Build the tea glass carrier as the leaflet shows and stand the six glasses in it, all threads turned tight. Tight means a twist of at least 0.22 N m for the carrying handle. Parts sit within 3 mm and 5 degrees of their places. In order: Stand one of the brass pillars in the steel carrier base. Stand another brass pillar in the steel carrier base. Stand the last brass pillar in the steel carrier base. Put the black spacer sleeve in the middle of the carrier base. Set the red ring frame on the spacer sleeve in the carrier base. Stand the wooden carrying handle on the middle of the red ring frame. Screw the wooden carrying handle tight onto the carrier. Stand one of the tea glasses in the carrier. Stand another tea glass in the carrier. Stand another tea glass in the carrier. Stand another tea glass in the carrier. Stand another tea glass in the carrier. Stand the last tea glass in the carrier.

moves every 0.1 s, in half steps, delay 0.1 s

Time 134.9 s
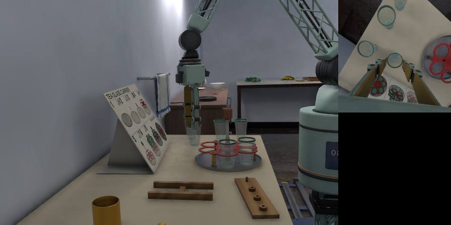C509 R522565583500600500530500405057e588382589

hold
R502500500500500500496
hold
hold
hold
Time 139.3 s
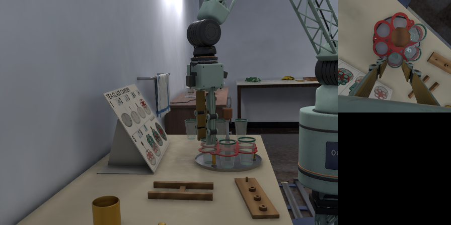C509 R529563518500600500533500406057e594386552

hold
hold
hold
R500488500
R500474502
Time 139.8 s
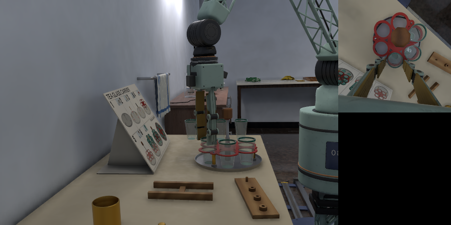C509 R529563518500600500533500406067e594385552

R499458514
R496454532500500500508
R496468565
R496488592500502500500
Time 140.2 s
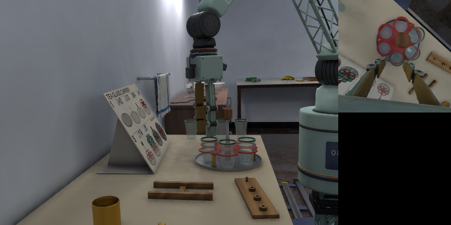C509 R529556521500600500533500406068e598382556

R503500606
R511500608
R521500606
R528500606
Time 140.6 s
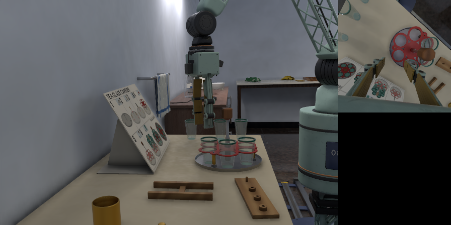C509 R530554542500600498532498405075e600378568

R537498602504502499500
R542500599
R546500598
R548500598
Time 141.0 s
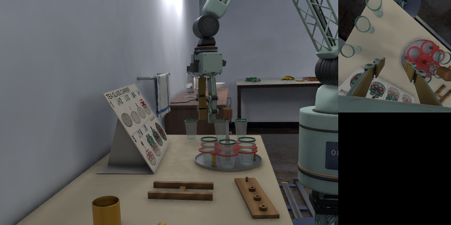C509 R537554565500600498531498405075e604373581

R548500598
R546500598504502499500
R548500598
R547500596
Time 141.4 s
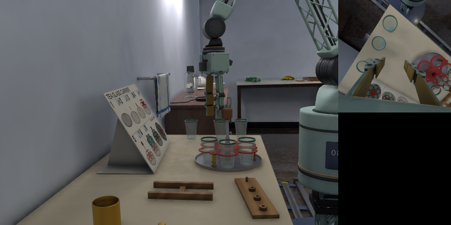C509 R547554586499600498531498405075e610369592

R541502584
R535508568
R521516542
R510520519
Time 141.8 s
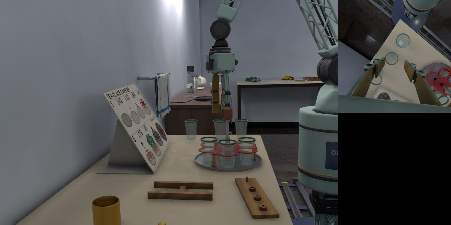C509 R556555604499600497530498405075e615367602

R503518503
R500512500
hold
R500502500
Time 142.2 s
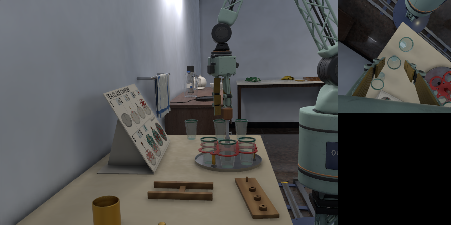C509 R557558607499600499530499405075e612369603

hold
hold
R500508500
R500516500
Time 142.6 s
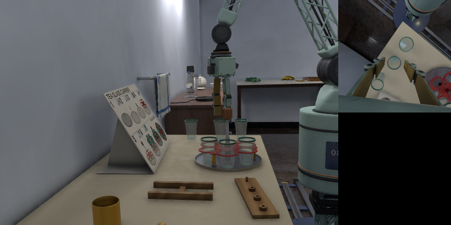C509 R557558607500600500530500405075e611369602

R500522500
R502524500
R502522500
R500516500
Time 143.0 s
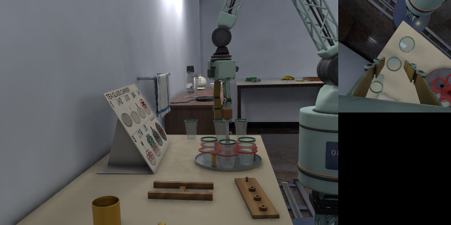C509 R557563607500600500530500405075e607371603

R500506500
hold
R500500500
R500500500500500500479
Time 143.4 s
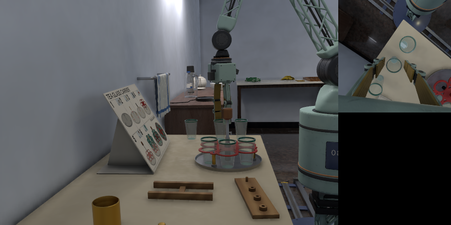C509 R557565607500600500530500405075e605372603

R500500500
hold
hold
hold
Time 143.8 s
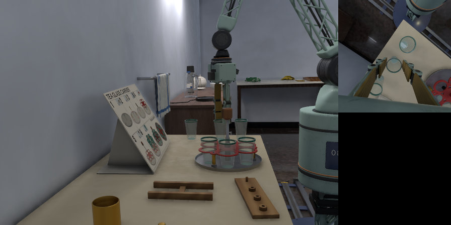C509 R557565607500600500530500405057e605372603

hold
R500500500500500500496
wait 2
R500488500
R500476498
R500458490
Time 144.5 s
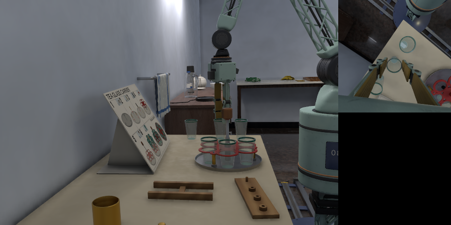C509 R557563607500600500530500405057e606372603

R502448476
R509452447
R512468418
R514480402
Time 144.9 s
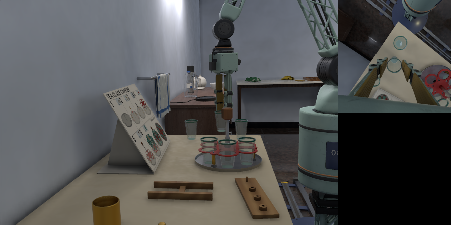C509 R558553598499600501530501405057e616367599

R515484399
R517488397494498499500
R517488397
R515488397494498499500
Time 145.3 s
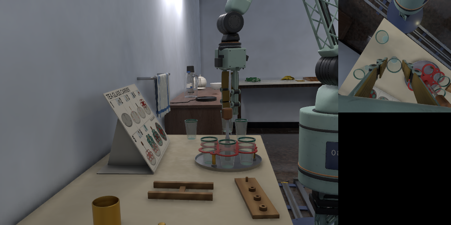C509 R562549574499600502531503405057e623364585

R515488397
R515488397
R515488397
R515488397494498499500
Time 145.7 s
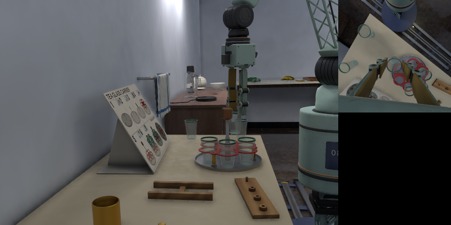C509 R565546552499600502531503405057e627364575

R517490399
R513494413
R510502433495498497500
R506510460
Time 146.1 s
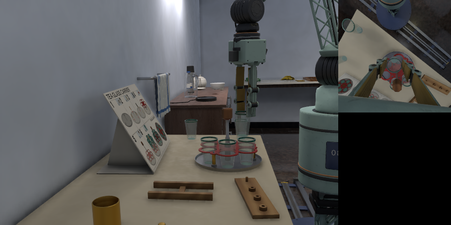C509 R567545535499600502532503405057e628365568

R502518482
R499516496
R500512500
hold
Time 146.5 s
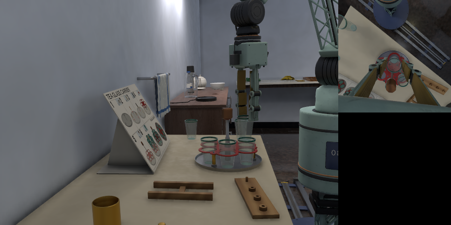C509 R568548531500600500533500406057e625366565

hold
hold
hold
R500514500
R502528500
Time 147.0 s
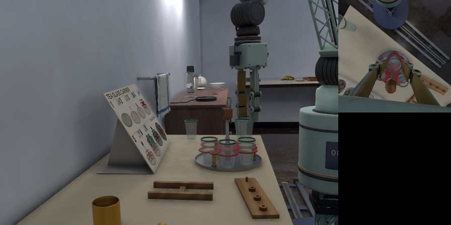C509 R568548531500600500533500406057e625366565

R500544500
R500548500
R500546500
R502534500
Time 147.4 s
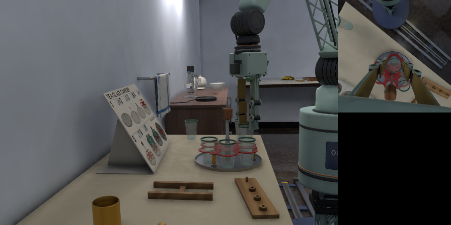C509 R568557531500600500533500406057e618370560

R500524500
R500518500
hold
R500502500
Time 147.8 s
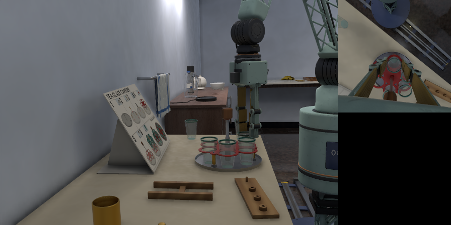C509 R568563531500600500533500406057e613373557

hold
hold
R500500500500500500510
hold
hold
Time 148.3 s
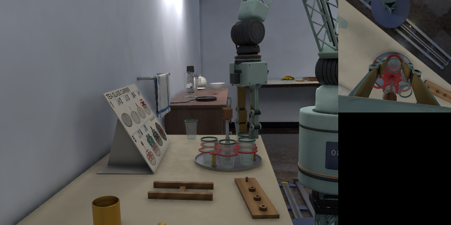C509 R568564531500600500533500406057e613373557

hold
hold
hold
R500488500
R501472502
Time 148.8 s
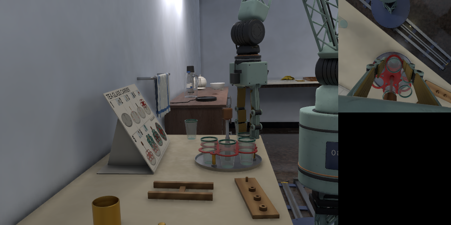C509 R568563531500600500533500406067e614373558

R504458517
R504454536500498498508
R510468568501494496500
R514488594503490497500
